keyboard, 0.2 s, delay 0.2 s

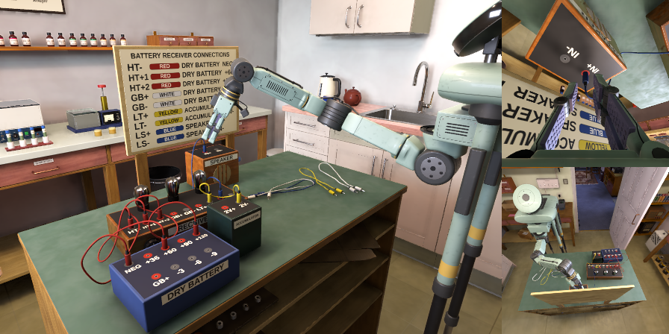R -138 293 1113, -45 89 3, -7 0 -100, 25. Base. Camera 482, 0 35 94, 100 -1 0

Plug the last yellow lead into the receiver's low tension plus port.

> d44 r8 s4 k2 e6 l2
